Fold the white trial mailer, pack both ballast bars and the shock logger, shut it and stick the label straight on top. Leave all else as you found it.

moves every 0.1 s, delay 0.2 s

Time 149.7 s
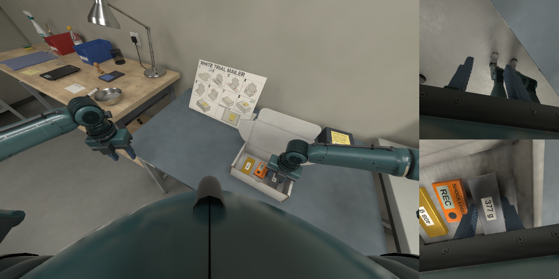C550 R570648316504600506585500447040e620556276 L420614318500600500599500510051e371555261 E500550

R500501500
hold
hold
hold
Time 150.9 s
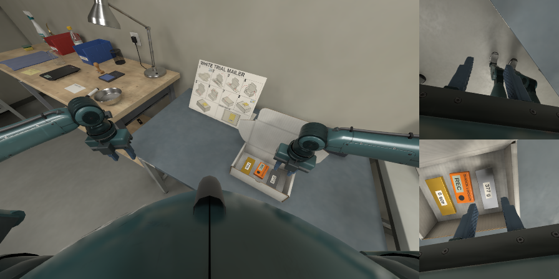C550 R570625314503600506588500452040e625548270 L421614318500600500599500510051e371555261 E500550

R508479476497482500500
R508482477497483500500
R507491479497483501500
R507501481497485501500
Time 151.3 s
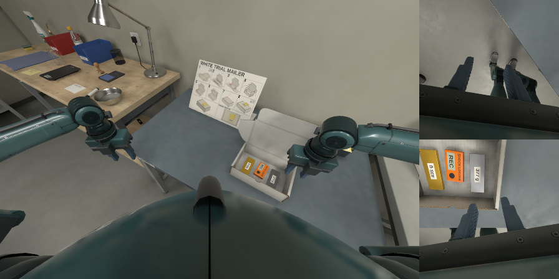C550 R574614305501600503597499476040e630543260 L421614318500600500599500510051e371555262 E500550

R504504488498490500500
hold
R500501500
hold
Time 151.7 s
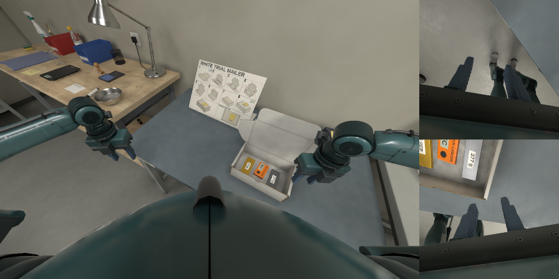C550 R576614298500600500600500493040e632542253 L421614318500600500599500510051e371555262 E500550

hold
hold
B499500497
B496502487
B492504473
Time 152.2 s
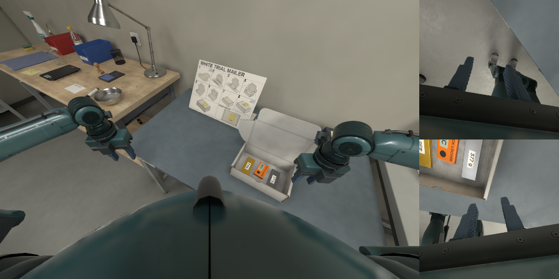C550 R576614298501600500600499493040e632542252 L421614318500600500599500510051e371555262 E500550

B488507459
B484509448
B481510438
B479511430
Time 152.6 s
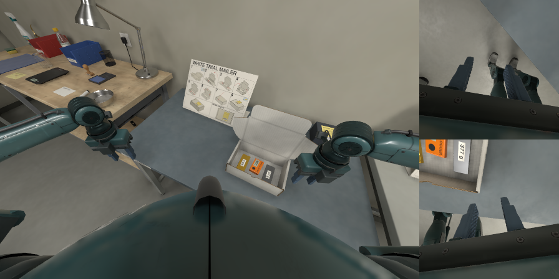C550 R576614298500600499600499493040e632542249 L421614318500600500599500510051e372555263 E500550

B478512425
B478513423
B478513424
B479512428
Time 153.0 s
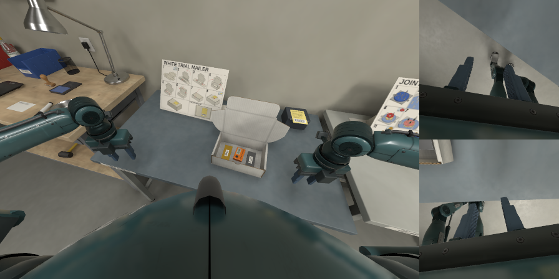C550 R576614298500600500600500493040e632542253 L420614318500600500599500510051e371555262 E500550

B481511435
B484509445
B487507456
B490505469
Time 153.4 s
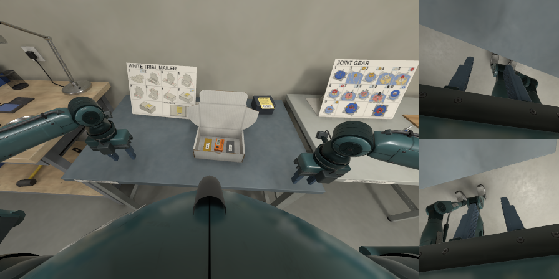C550 R576614298500600500600500493040e632542250 L420614318500600500599500510051e372555263 E500550

B495503483
R500500500
hold
hold
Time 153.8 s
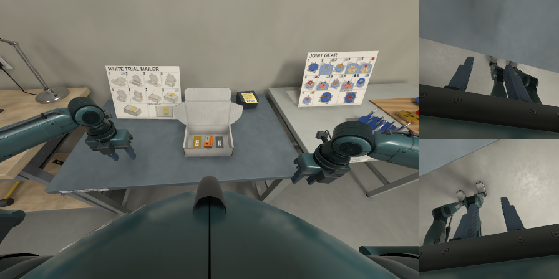C550 R576614299500600500600500493040e632542253 L420614319500600500599500510051e371555262 E500550

hold
hold
hold
R501490512502492501500 L511484511502501500460
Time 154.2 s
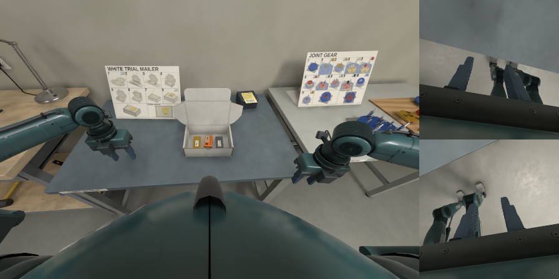C550 R576614298500600500600499493040e632542253 L421614318500600500599500510051e371555262 E500550

R503480524505485503500 L523469522503501500460
R505478536506481503500 L532466530504501500460
R506483543506481503500 L535473533504501500500
R506486549505481503500 L537476535504501500460
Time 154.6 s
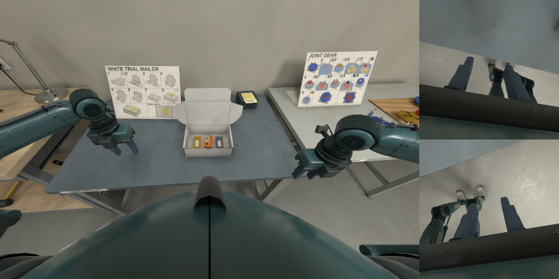C550 R576610303498600503600501504040e632541253 L425608323500600502600500509051e374556267 E500550

R507487551506481503500 L537477536503501500461
R507487552506481503500 L538477536503502500500
R506488551506482503500 L537477535504502500500
R506488551506482503500e490496526 L537477535505501500500
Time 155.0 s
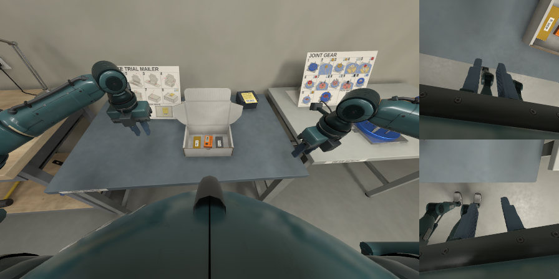C550 R579603322492599510595504531040e630541260 L440597337500600507600500508021e385557284 E500550

R506488550506481503500 L537477535505501500500
R506487550507481503500 L537477535505501500500
R505489549506481503500 L537477535504502500500e541482525
R501490547506481503500 L537477536504502500500e542478522
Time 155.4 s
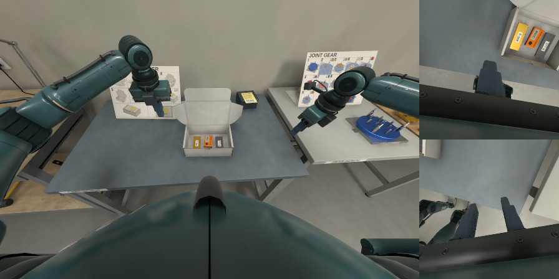C550 R582597347483597515581505559040e624540274 L457586354500599514600500506000e405552301 E500550

R495491544506481503500 L537477536504501500500
R487492539507481503500 L537478535505501500500
R480494535507481503500 L537479535505502500500
R470496530506481503500 L537487535505502500500
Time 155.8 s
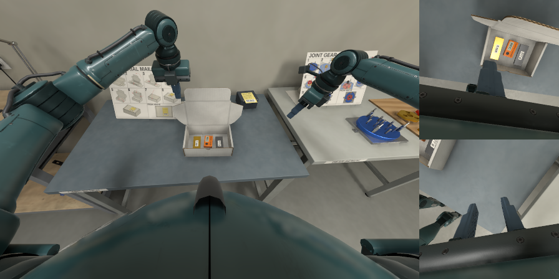C550 R581593364475595517564503577040e618541283 L471577368499598518600500504000e419545308 E500550

R462498525506482503500 L534496532505501500500
R454499521506482503500e472502523 L521501521504501500500
R448500518506482503500e470501522
R445502515506481503500
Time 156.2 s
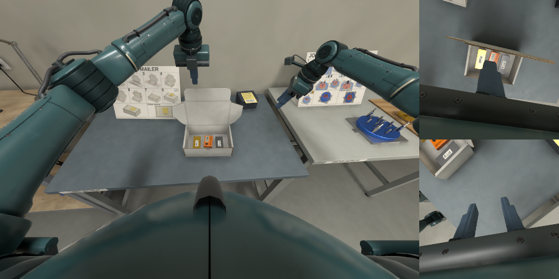C550 R567591378465592517538497593040e603543297 L487572383499597525600500502000e444536311 E500550

R448505512506481503500
R457511510506482503500
R467516508506483503500
R481511504504489502500
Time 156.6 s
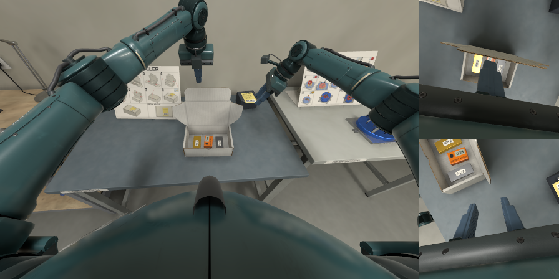C550 R548592383457589514514491599040e593544304 L488572384499597526600500501000e444536312 E500550

R493504501
hold
R501500500
hold
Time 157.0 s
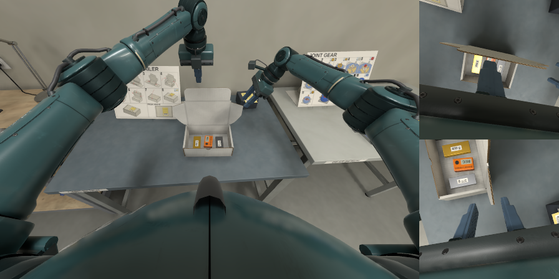C550 R539596385453588511498486599040e585547307 L488572384500597526600500501000e443537312 E500550

hold
R500500501
L500500501
hold
hold
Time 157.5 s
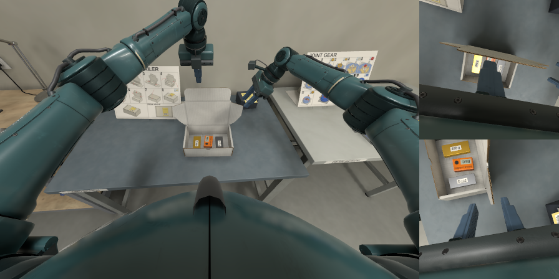C550 R539596385453588512499486599040e585547307 L488572384500597526600500501000e443537312 E500550

hold
L499516505
L498530509
L498528506
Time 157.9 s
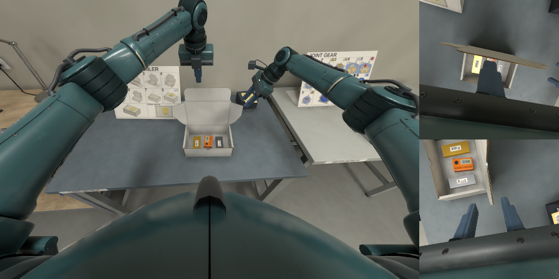C550 R539596386453588512499486599040e585547307 L488574385500596526600500501000e444537312 E500550

L499515500
L500507492
L500509486
L500511483
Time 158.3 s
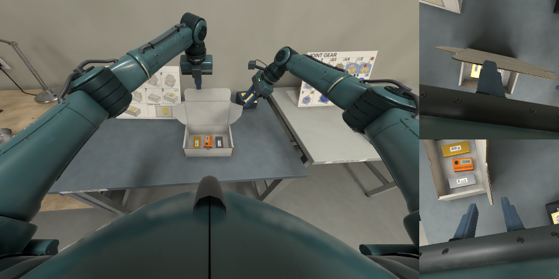C550 R539596386453587512499486599040e585547307 L487581385500596527600500501000e443542312 E500550

L499515482
L499520482e482513498
L499525483e485513498
L499532485
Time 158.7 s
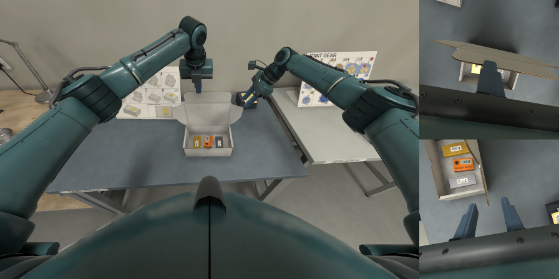C550 R539596386453587512499486599040e585548308 L487581378500596528600500501000e435545312 E500550

L499536488
L499531492
L499527495500500500500
L499526500507499501500
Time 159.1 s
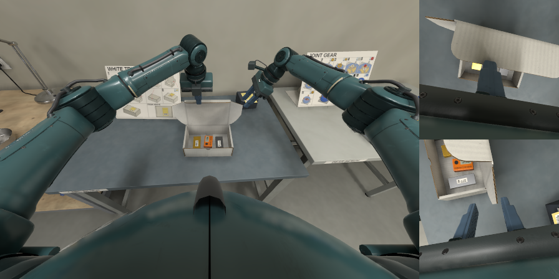C550 R539596385453588512499486599040e585548307 L487592372500596526600500501000e431552310 E500550

R500501501 L498525505513499501500
L498521507515500500500
L498514506511500500500
L498502500501500500500
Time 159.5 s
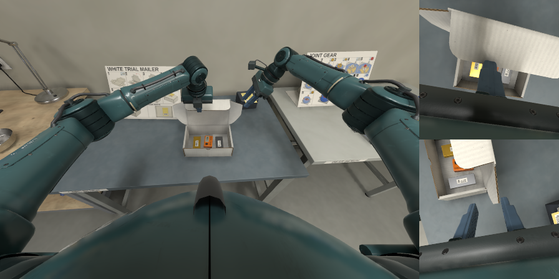C550 R539596386453588512499486599040e585548307 L488602373500592540600500501000e426558308 E500550

L499491494492500500500
L499482492487500500500
L500476491487500500500
L500468492491500500500e506478506
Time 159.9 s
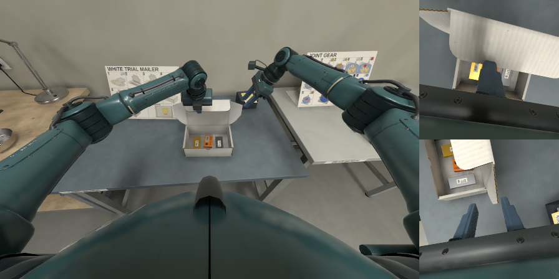C550 R539596386453588512499486599040e585548307 L487600372500593537600499501000e426558307 E500550

L499463494496501500540
L495466496500508500500
L489473496502515499500
L482481496503519499500
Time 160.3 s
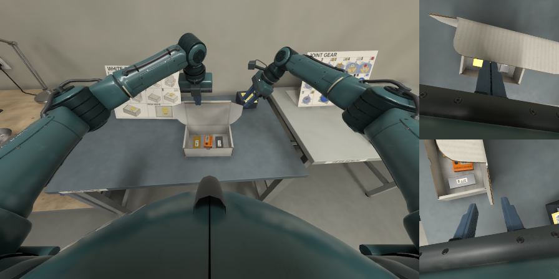C550 R539596386453588512499486599040e585547307 L487587369500596527600500500005e428550310 E500550

L478487495503520498500
L476490495503520498500
L475492494503519499500
L475493494502519499500
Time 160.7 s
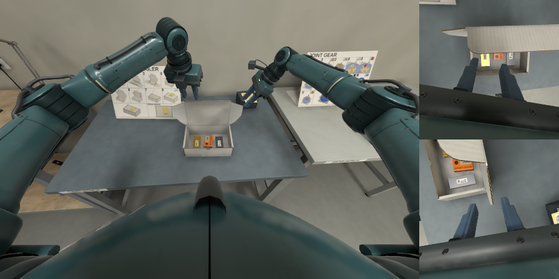C550 R539596386453587512499486599040e585547307 L478579367511595530595498469040e415548306 E500550

L474493494502519498500
L474492494503520498500
L474493493503520499500
L475493493503519499500
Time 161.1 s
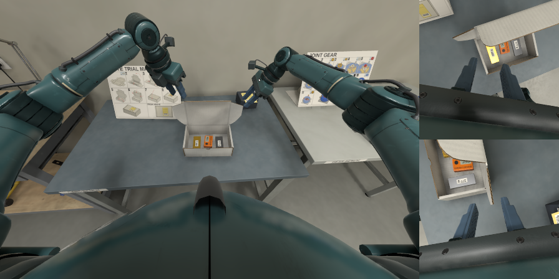C550 R539596386453587512499486599040e585547307 L468576364520594529585498447040e406548302 E500550

L476494495503519499500
L478498500503520498500
L482503505503520498500
L486509511503519499500
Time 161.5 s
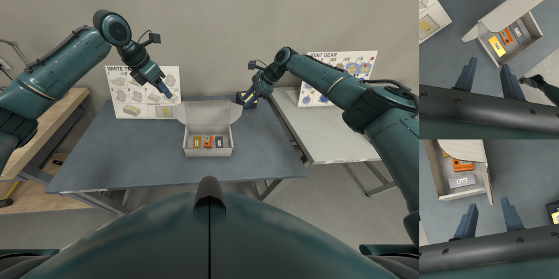C550 R539596386453587512499486599040e585547307 L457573362531592525563500423040e395549295 E500550

L490514518503519499500e504503502
L496520524503520499500e513503509
L499525530503520499500e522504514
L502529532503519499500
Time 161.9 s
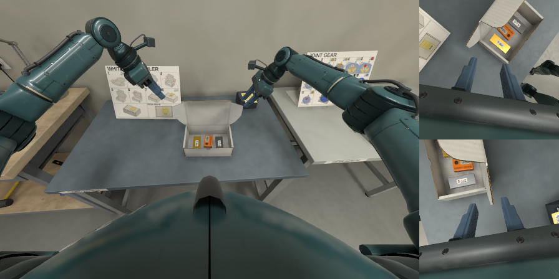C550 R539596386453588512499486599040e585547307 L453578368538590520542502409040e395551294 E500550

L503531532504519499500
L503533527504519499500
L502532521504518499500
L502521512503512499500
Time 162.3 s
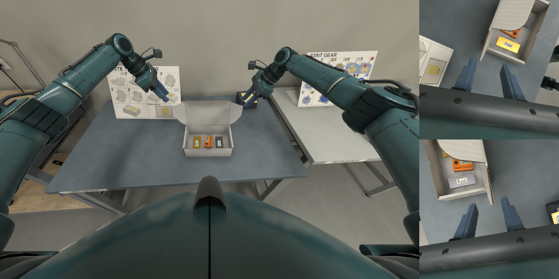C550 R539596386453588512499486599040e585547307 L453590381545589512515505401040e406552301 E500550

L501508504
hold
L499500500
hold
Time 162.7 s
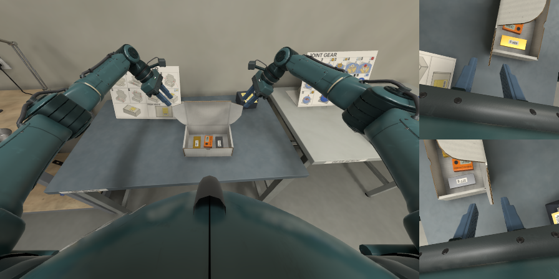C550 R539596386453588512499486599040e585548307 L454597385547588508501508400040e417553306 E500550

hold
R493512502497500500497 L508512500500500500497
R486524504495500500500 L515525499
R481532504495499500497 L518534500499499501497
R484530503 L516531501
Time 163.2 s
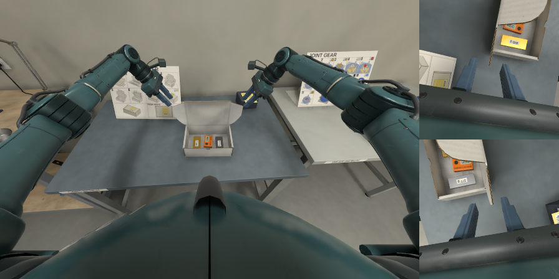C550 R538598386453588511499487599037e583548308 L455598385547588508501508400037e417553306 E500550

R490518501499500500497 L511518500500500500497
L504506500
R500500501500500500497 L500500501500500500497
L500500500500500500500
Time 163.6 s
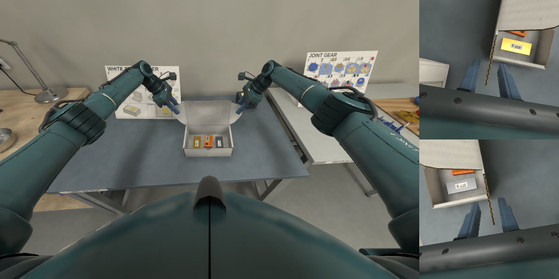C550 R532609387453588506498492600031e570553310 L461610385547588508502508400031e423558306 E500550

R499500500500500500497 L500500500500500500497
hold
R500500500500500500497 L500499500500500500497
hold
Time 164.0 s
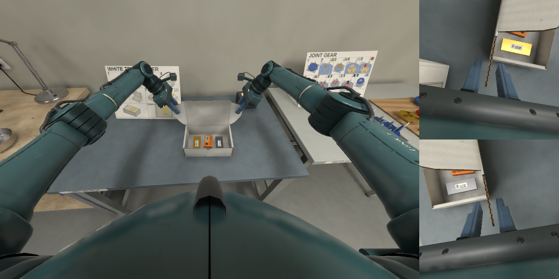C550 R531609387453588506498492600025e570553310 L461610385547588507502508400025e423558306 E500550

R500500500500500500497 L500500500500500500497
hold
R501500500500500500497 L500500500500500500497
hold
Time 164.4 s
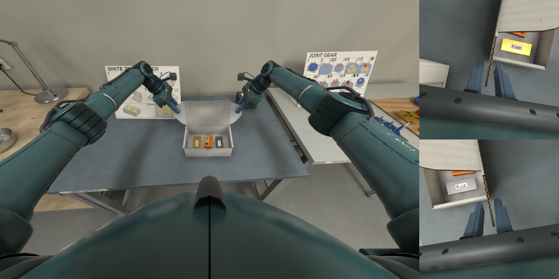C550 R531609387453588506498492600019e570553310 L461610385547588507502508400019e423558307 E500550

R500500500500500500497 L500500500500500500497
hold
R500500500500500500497 L500500500500500500497
hold
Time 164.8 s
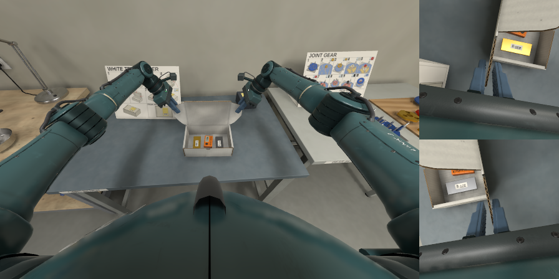C550 R532609387453588506498492600013e570553310 L461610385547588507502508400013e423558307 E500550

R500500500500500500497 L500500500500500500497
hold
R500500501500500500497 L500500501500500500497
hold
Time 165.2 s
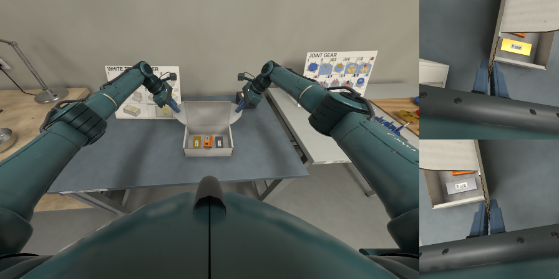C550 R532609387453588506498493600004e570553311 L461610385547588507502507400005e423558307 E500550

hold
R500500500501502500506 L500500500501498500500
R500500496501508500500 L500500496501492500500
R499500492501515501500e542500489 L500500492501485499506
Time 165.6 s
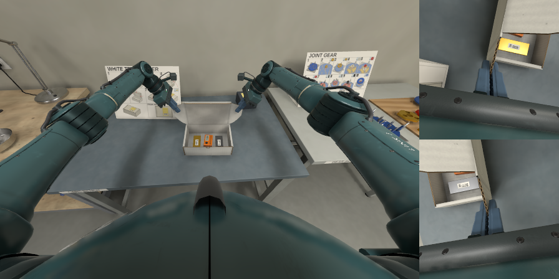C550 R532609387453588505498493600002e570553310 L461610385547588507502507400002e423558307 E500550

R499500488500519501500e543499486 L500500488501481499500e463513482
R499500486500520502500e536499486 L501500487500480498500e467510483
R498500488499519502500e528498488 L501500489499480498500e476507486
R498500491499520502500 L502500492499480498500e483505489
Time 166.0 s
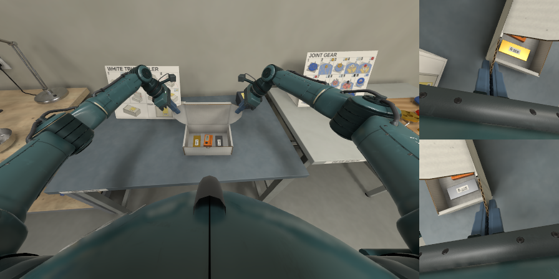C550 R531609384454588515517492598002e583553307 L461610382546587517520508402002e412563301 E500550

R497500494499520502500 L502500494499480499500
R497500494500520502500 L503501495500480499500
R497500494500520502500 L503501495499480499500
R496500495499520502500 L503501495499480499500
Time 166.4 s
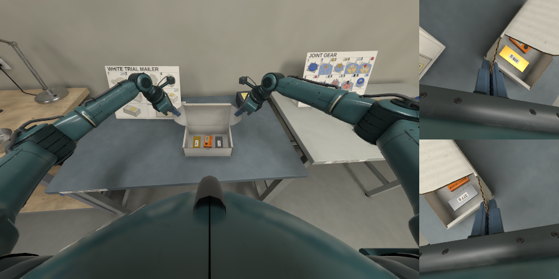C550 R531610381458586528544493590002e593552303 L462611378541586529547507412002e404566296 E500550

R496500496499520502500 L503501496499480499500
R495500495500520502500 L504501496499480499500
R495499496500520502500 L504501496499480499500
R495499496499520502500 L505501496499479499500
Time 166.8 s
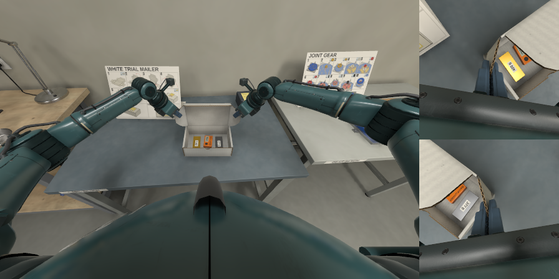C550 R529610379466585539568494573002e596550301 L464611376533585540570506429002e401567293 E500550

R495499497499520502500 L505501497499479499500
R494499497500520502500 L505501497499480498500
R494499497500520502500e492498505 L505501497500480498500
R494499497500520502500 L506501497500480499500
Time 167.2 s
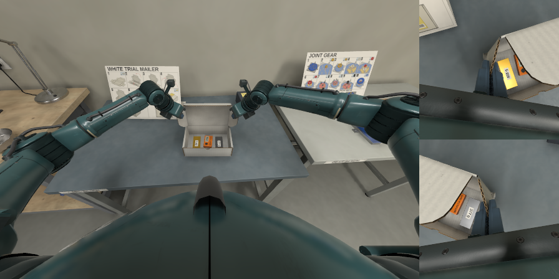C550 R527610377478585548588496547002e594550302 L466611375520585549590504456002e403570293 E500550

R494499498499520501500 L506501498499480499500
R494499498500519501500 L506501498500481498500
R493500497502518502500 L506502496502481498500
R494501495505518502500 L505504495505482498500e509506501
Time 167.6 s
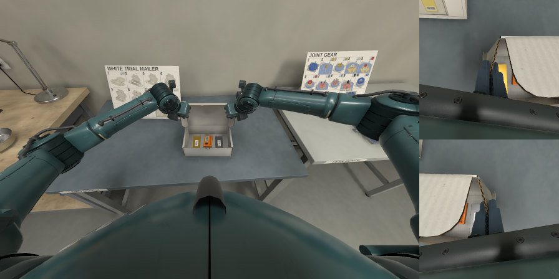C550 R525610376489584553597498523002e590549304 L468610374509584553598502481002e407571295 E500550

R495503493508514502500 L504505493508487499500
R497504491510509502500 L503507492510491499500
R497505490510507501500 L503507491511493499506
R497505490510506501506 L502508491510493499500
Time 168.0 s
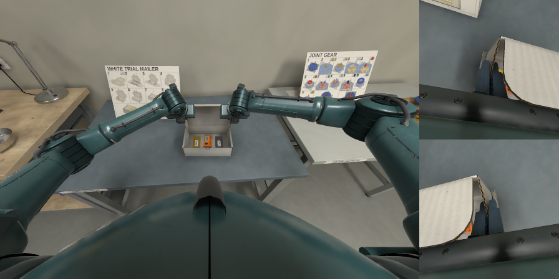C550 R523611374500580560600501498003e587552306 L470611372498580560600499505002e410574295 E500550

R498508489513505500500e498511498 L502511489512494500500
R498510486516503500500 L501513487515496501500
R499513485517501499500 L500516487517499502500
R499514486517499499500 L500517487516500502500
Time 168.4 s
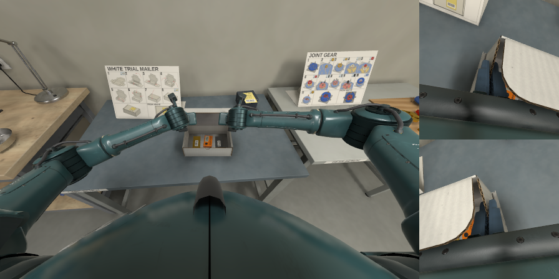C550 R523613371503568574600505492003e588557304 L471613369495567574599495511003e408580291 E500550

R499514488516499499500 L499518489515500502500
R499514489514498499500 L499518491514501502500
R499514491512498499500e496515495 L499517492512502503500
R499512493510498499500 L499516494509502503500
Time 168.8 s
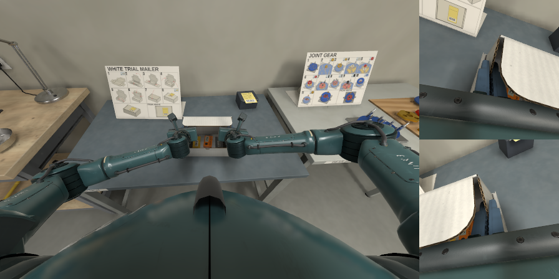C550 R523618366503541591600506494003e588569300 L471618363494541591599493510002e406589281 E500550

R499509495505498499500 L499512497504501502500
R499505497
L499506500498500501500
hold
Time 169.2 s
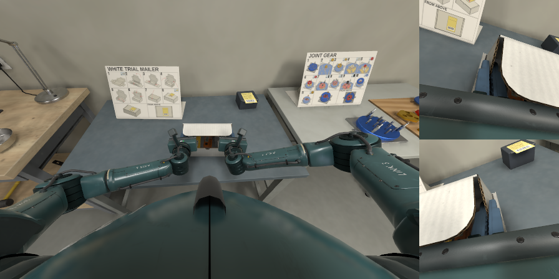C550 R523622364502527596600505496003e586572299 L471622361495528596600494507002e406592278 E500550

hold
R499503498498498499516 L500506500
R500502495
R502501477498496497500
R507499461497496496500e518497492
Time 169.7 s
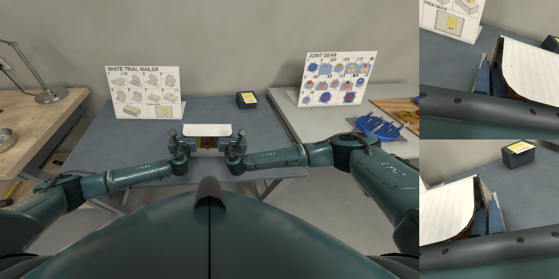C550 R523622363502527596600505497004e587572299 L471622361495527596600494506002e406592278 E500550

R517496460494497497500e526490490
R526490471489499498500e532481489
R528485485485500499500e534473489
R523480496482500499500e529467492
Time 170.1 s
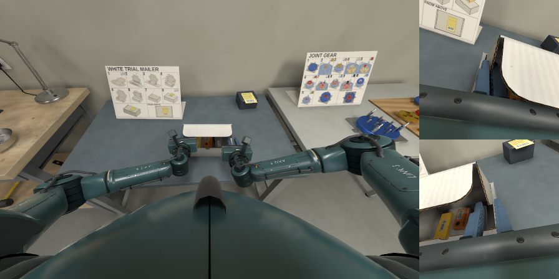C550 R526621351498532595600501502019e594570296 L471622361495527596600494506002e406592278 E500550

R515475504481500499500e520464497
R507473507480500499500e511464502
R500473512480500499500
R496474517481500499500
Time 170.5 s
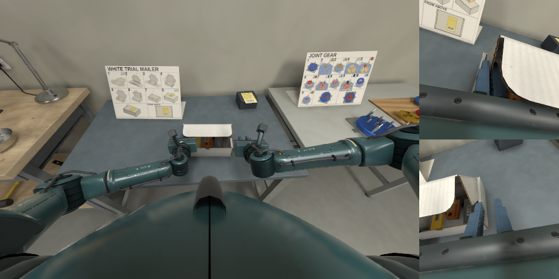C550 R535612347499553585600500502019e605558293 L471622361495527596600494506002e406592278 E500550

R490476523481500500500
R485480528481500500500
R479490531480500500500
R475501533480500500500
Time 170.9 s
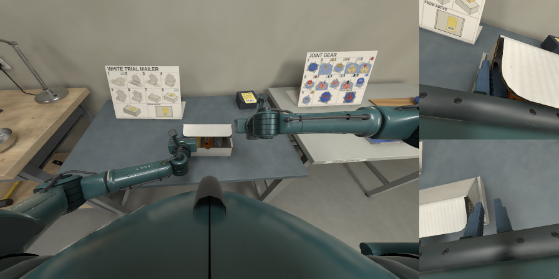C550 R533601353499574567600500502019e604545297 L471622361495527596600494506002e406592278 E500550

R472511533481500500500
R471518531482500499500
R471527527484500499500
R473534522486501500500
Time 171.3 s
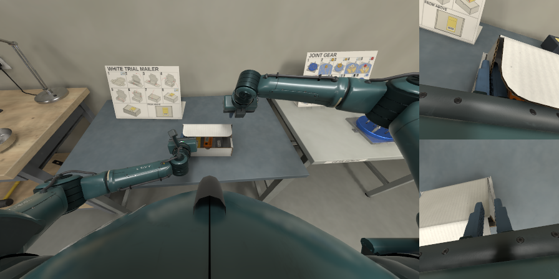C550 R523600367499590544600500502019e588541306 L471622361495527596600494506002e406592278 E500550

R477541512487501500500e450519507
R482543504489500500500 L499505501497500501516
R490530500494500499500
L499504497498501502500e497496502
